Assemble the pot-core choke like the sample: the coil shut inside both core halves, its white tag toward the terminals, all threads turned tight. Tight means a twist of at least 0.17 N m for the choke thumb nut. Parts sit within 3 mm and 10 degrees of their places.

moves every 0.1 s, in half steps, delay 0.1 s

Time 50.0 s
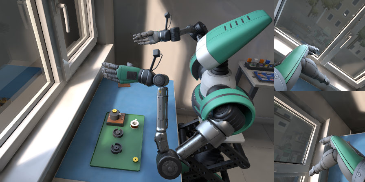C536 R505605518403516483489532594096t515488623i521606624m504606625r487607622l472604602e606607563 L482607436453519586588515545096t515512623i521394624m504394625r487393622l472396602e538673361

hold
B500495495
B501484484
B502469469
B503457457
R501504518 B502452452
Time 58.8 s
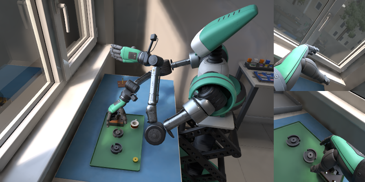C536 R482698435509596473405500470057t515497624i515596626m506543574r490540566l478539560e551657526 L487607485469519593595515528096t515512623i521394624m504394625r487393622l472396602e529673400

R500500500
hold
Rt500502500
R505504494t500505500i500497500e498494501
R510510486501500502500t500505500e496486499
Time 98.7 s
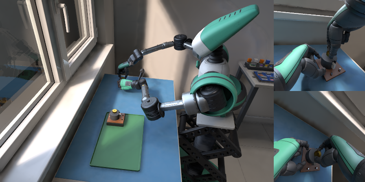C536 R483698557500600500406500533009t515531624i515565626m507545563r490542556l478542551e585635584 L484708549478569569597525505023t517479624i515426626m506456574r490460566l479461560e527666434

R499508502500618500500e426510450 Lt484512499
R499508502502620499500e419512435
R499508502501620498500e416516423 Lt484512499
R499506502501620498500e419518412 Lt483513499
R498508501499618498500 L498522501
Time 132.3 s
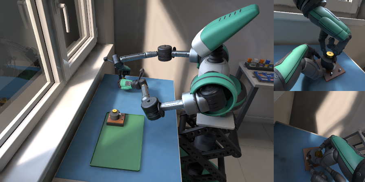C536 R482700558498600503547498588010t515529624i515564625m507545563r490543556l478541551e554642550 L484708549478569569597525505025t517480624i515426626m506456574r490460566l479461560e527666434

hold
R499504504497496497500t502507498i501496499
R499504504497486497500t500501500i500499500
R499504504499452496500t500499500i500501500
R501504504499414496500t500499500i500502500
R502504501499394496500t500498500i500503500e563486596
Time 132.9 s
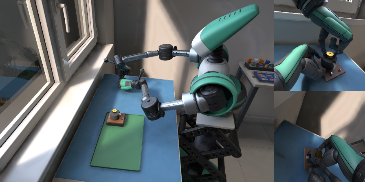C536 R482700558498600503526498597013t515527625i515564625m507545563r490543556l478541551e556642554 L484708549478569569597525505025t517481624i515426626m506456574r490460566l479461560e527666434

R502504501499388496500t500498500i500503500 Lt484513500
R502504501501388496500
R501504502501388496500t499499499e576484571
R501504502499388496500 Lt484514499
R499504502499388496500 L500522500
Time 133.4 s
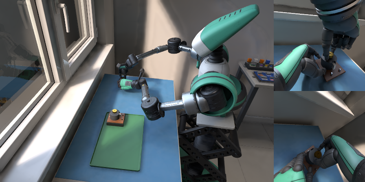C536 R483700558500600502433498574017t516525624i515568625m507545563r490543556l478541551e574638576 L484707549478569569597525505024t516480625i515426626m506456574r490460566l479461560e527666434

R499502502499390498500m500499503r500498502l500499501e560490538
R499502502499392498500i500501500m500499505r500498503l500500503
R499502502498402499500m500499505r500498503l500500503e526486515 Lt485514498
R497502503498414499500m500500504r500499503l500500503
R495502504498420499500 Lt485515498
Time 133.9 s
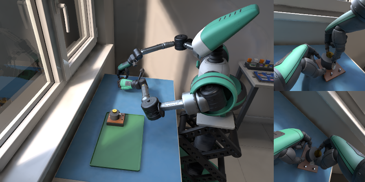C536 R483700558500600503401500484017t515524624i515569625m507544568r490541559l478541554e587635584 L484708549478569569597525505024t517480624i515426626m506456574r490460566l479461560e527666434

R495502504498418499500t500500501r500500502
R497502503498418501500
R497502503500412500500m500500501r500500502l501499502
R497502503501400498500m500500502r500500502
R498502501499412498500r500500502l501499503
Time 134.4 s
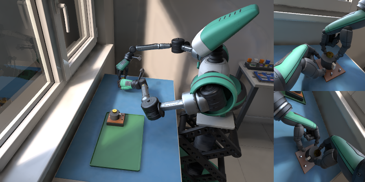C536 R483700558500600502433501426017t515524625i515569625m507544570r490541562l478540556e581640581 L484708549478569569597525505024t516480624i515426626m506456574r490460566l479461560e527666434

R499502498498450501500m499500502r500500502
R498502501500484500500m499500502r500500502
hold
hold
R499502502500504500500t500506500i500496500m500500502r500499501l500500501
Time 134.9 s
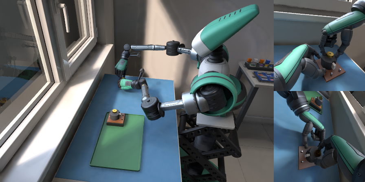C536 R483700558499600502459501409017t515524625i515569625m506544572r490541565l479539558e571642573 L484708549478569569597525505025t517481624i515426626m506456574r490460566l479461560e527666434

R499502502500510500500t500511500i500491501
R499502502500518500500t500506500i500489501r500500501
R499502502500528500500i500501500
R499504502500554500500t501505498i501495497 Lt485514499
R499506504500580500500t501510497i501491496m500500497r500500498l500500498e562482546
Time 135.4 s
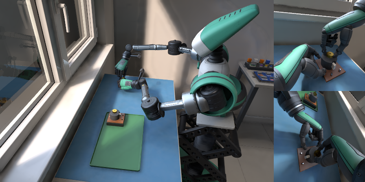C536 R483700558500600502445501417011t515529625i515566627m506544574r490540566l479539559e575642576 L484708549478569569597525505025t517481624i515426626m506456574r490460566l479461560e527666434

R501504502501590502500t501512496i501487496r500500497
R500502500499586502500t502511497m500500497l501500497
R498502501499582502500t503511497m500500497r500500497 Lt485513499
R498504501498580501500m500500497r500500497l501501498
R498504499500582500500t504511497m500500497l500500498
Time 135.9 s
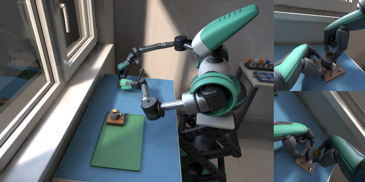C536 R483700558500600502403500477008t513531624i515564625m506544570r490540562l479540556e587637584 L484708549478569569597525505025t517481624i515426626m506456574r490460566l479461560e527666434

R498502499500584500500m500500497r500500497l500500498
R498504499501592502500
R496504499501608502500m500500497r500501497l500501498
R496504499501620502500
R494504500500624500500t505512497i501491498m500500497l500501498e416512438
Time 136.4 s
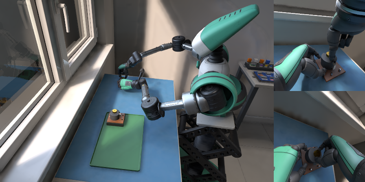C536 R483700558499600501418499557009t512530624i515563625m506544566r490541558l479540553e582637582 L484708549478569569597525505024t517480624i515426626m506456574r490460566l479461560e527666434

R494504500502624499500m500501498r499501498l500501498
R494504502502626499500
R494504502502622499500t508514497i501493498m500501499
R494504502500614500500t510514497r500502499e427510399 L500522500
R494504502500600500500
